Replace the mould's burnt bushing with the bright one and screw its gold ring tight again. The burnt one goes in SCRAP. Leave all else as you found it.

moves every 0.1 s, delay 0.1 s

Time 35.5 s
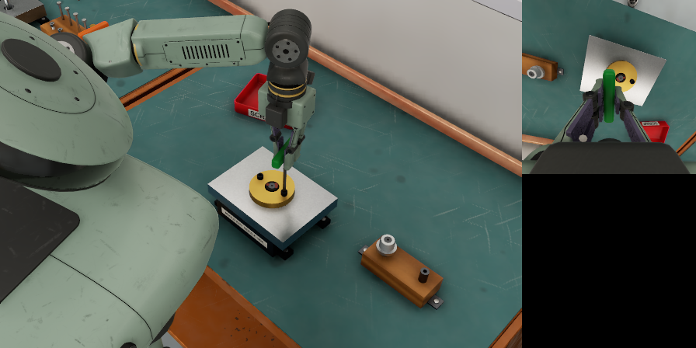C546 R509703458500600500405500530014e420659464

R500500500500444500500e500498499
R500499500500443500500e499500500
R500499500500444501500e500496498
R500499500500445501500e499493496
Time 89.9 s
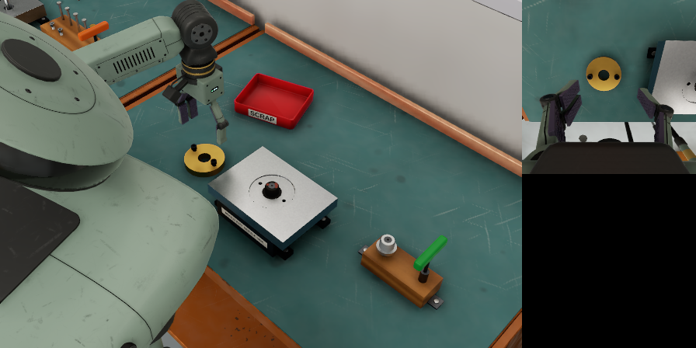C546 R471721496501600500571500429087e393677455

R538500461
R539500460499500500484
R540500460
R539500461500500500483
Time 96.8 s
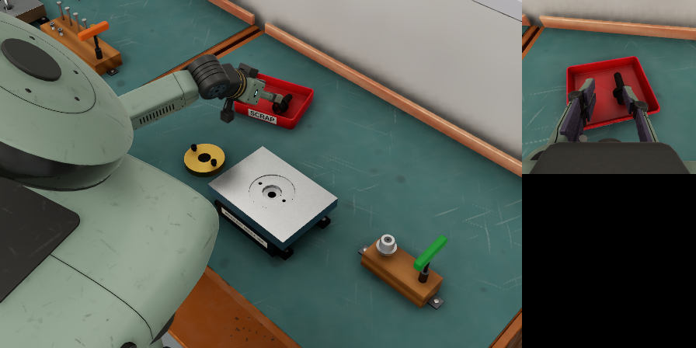C546 R501736544549564559578499437046e396709460

R496476495500499500503
R494465492
R496459486499500501504
R501461478497501502500
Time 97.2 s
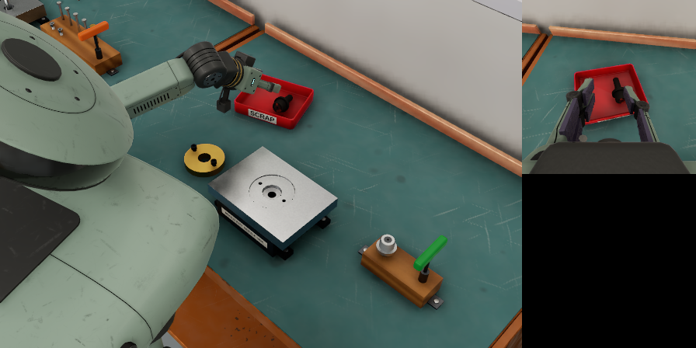C546 R499723540548565559578499438050e394701459

R509469468495501504500
R518481459493502506500
R524491455492502507500
R527496452492502507500e519479511
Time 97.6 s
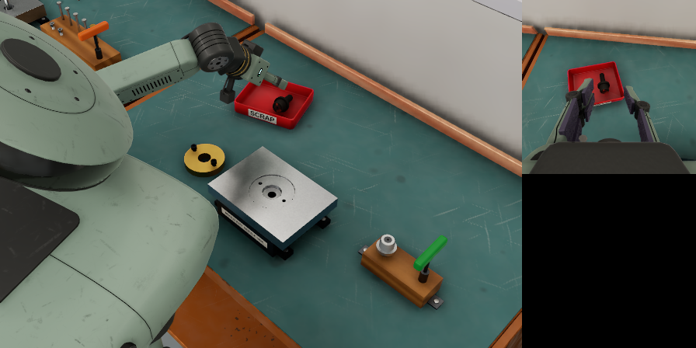C546 R506714524544573552577500436050e397689461

R526499452491501507500
R527499451491501507500
R527498452491502508500
R526498452491502508500
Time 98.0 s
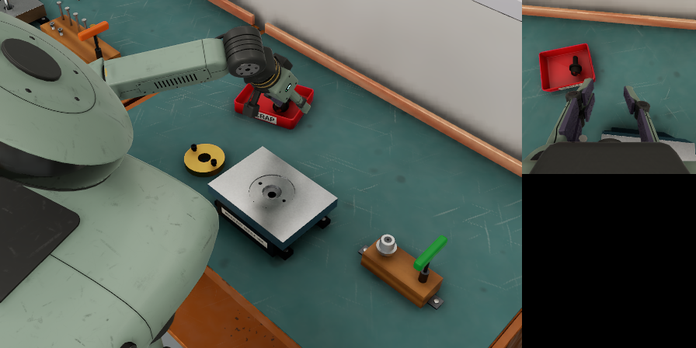C546 R517713503536583542576500435050e407680466

R526498453491502507500
R527498452491502507500
R527498451491502508500
R526498452492502508500
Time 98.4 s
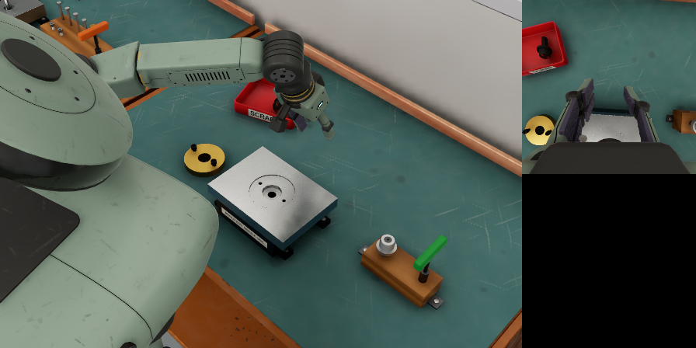C546 R528712483527591530574500433050e423671470

R526498452492501507500
R526498453491501507500
R527498452491502508500
R526498452492502508500
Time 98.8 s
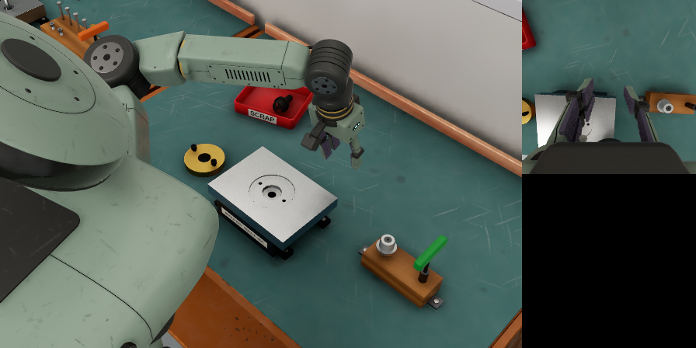C546 R538711465518596520573500432050e437666471

R526498451492502508500
R526498451491502508500
R525500454492501507500
R523503458493501506500
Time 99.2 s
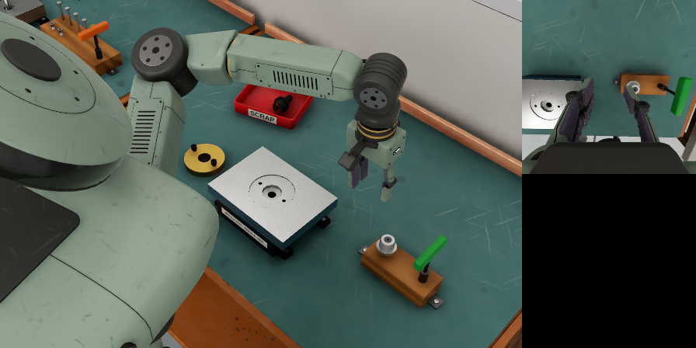C546 R550711442506600506571500430050e463661470

R518511467494501505500
R511521480496501503500
R505525490
R502522496499500500500
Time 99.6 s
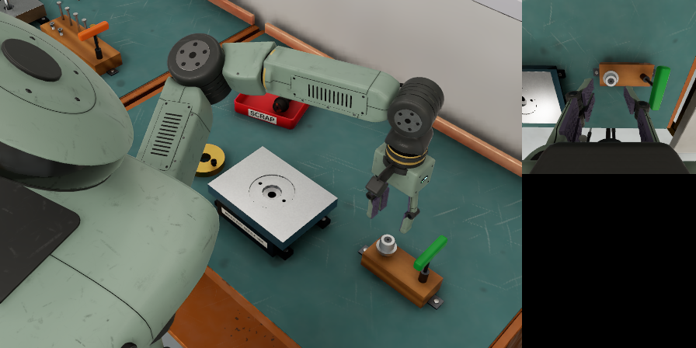C546 R555717432500600501571500429050e473663468

R500515499
hold
R500501501
hold
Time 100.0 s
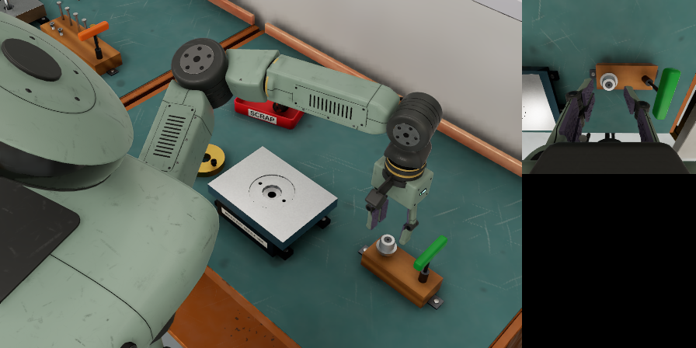C546 R556722432500600500571500429050e474666469

hold
R500506500
R500512500500500500496
R500517500
R500517500500500500493
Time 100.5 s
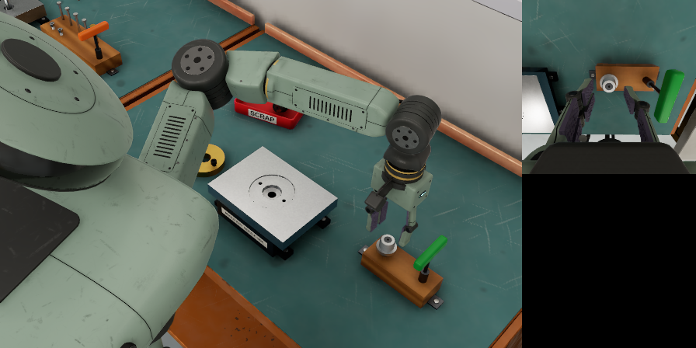C546 R556725432500600500571500429047e474668470

R500516500
R500513500
R500507500
hold
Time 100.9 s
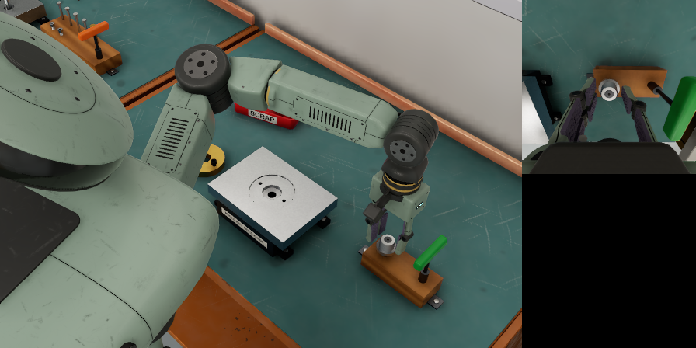C546 R556732432500600500571500429042e474671471

hold
R500500500500500500460
R500500500500500500460
R500500500500500500460
R500500500500500500463
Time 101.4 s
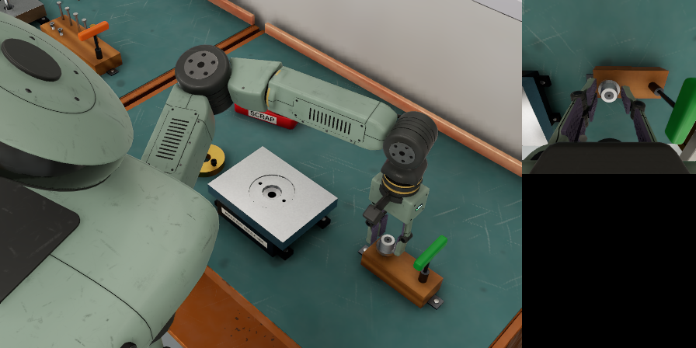C546 R556732432500600500571500429034e474671471

hold
hold
hold
hold
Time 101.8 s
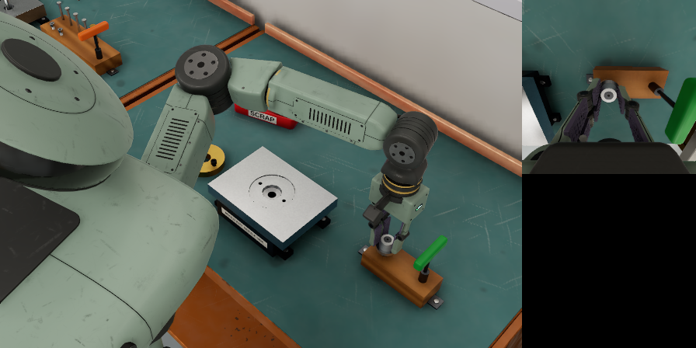C546 R556732432500600500571500429027e474671471

hold
hold
R500491500
R500481500
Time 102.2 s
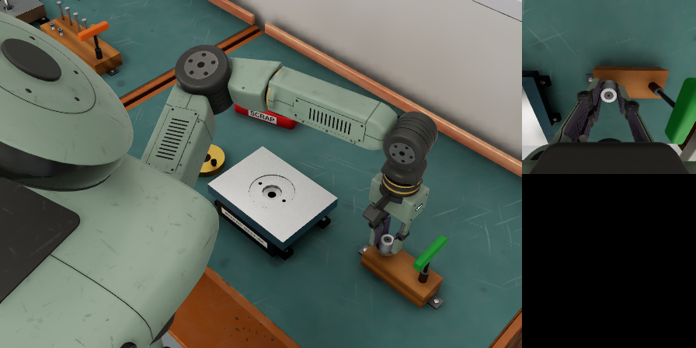C546 R556732432500600500571500429027e474670471

R500468500
R500459500
R499457500
R496460502
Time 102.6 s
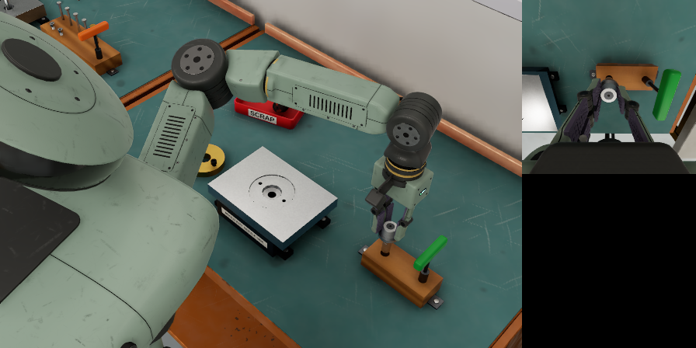C546 R556718432500600500571500429027e473664468

R487472508
R476483515
R465492522
R457497527
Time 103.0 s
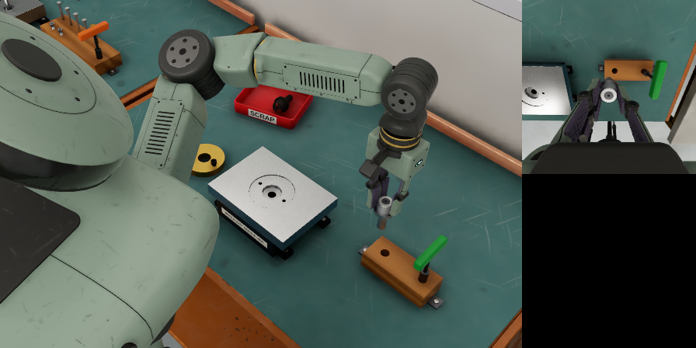C546 R548707436501600500571500429027e463662470

R454500528e448506507
R452500529e446507504
R452500529e448510501
R453500529e450513499
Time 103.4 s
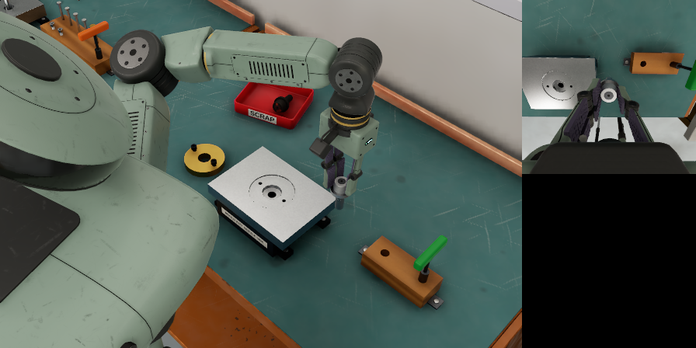C546 R529707448501600500571499429027e440665472

R453500529e451513496
R455500527e454514494
R462502523e460507490
R472507518e467495486
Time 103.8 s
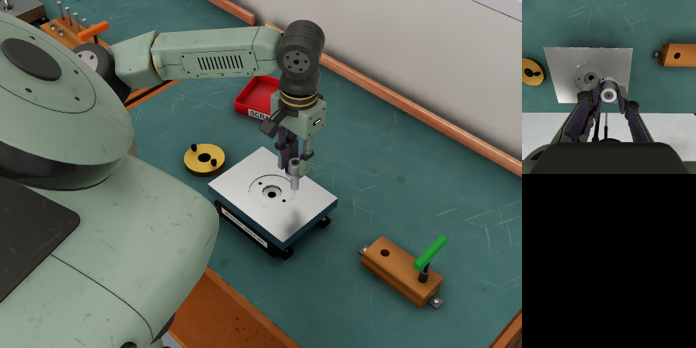C546 R509707460501600500571500429027e421671469

R484515510e479495490
R492521505
R498519502
R500514500
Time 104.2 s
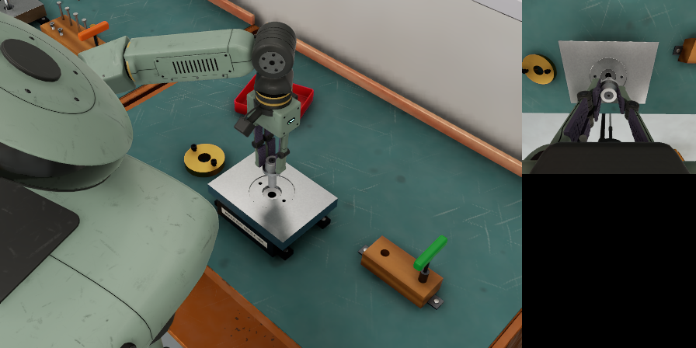C546 R503714464500600500571500429027e414671467

R500509500
R500507500
R500506500
R500505500
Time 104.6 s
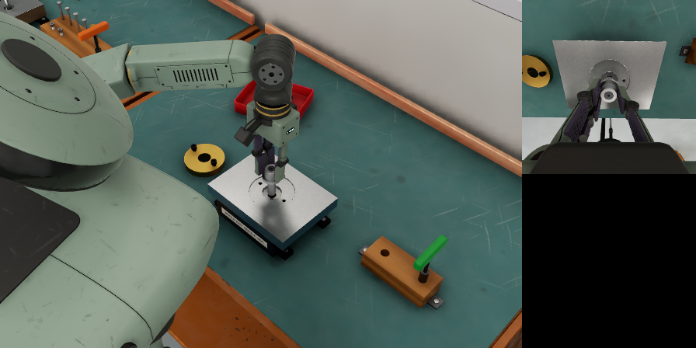C546 R503718464500600500571500429027e414673467

R500503500
hold
hold
R500507500
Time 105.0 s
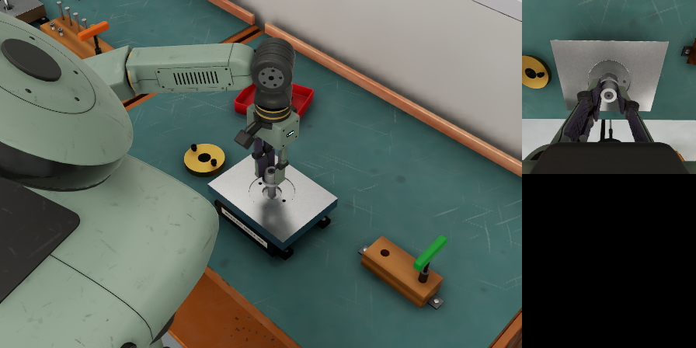C546 R503719464500600500571500429027e414674467

R500513500
R500517500
R500517500
R500515500
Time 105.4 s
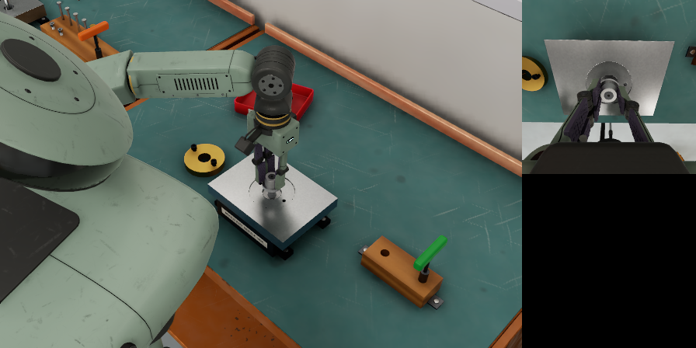C546 R503725464500600500571500429026e414676468

R500512500
R500511500
R500510500
R500510500
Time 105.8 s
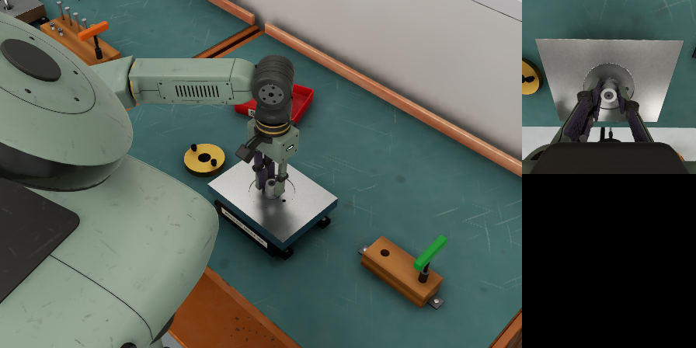C546 R503729464500600500571500429026e414678468

R500509500
R500507500
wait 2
R499504500
R499501500
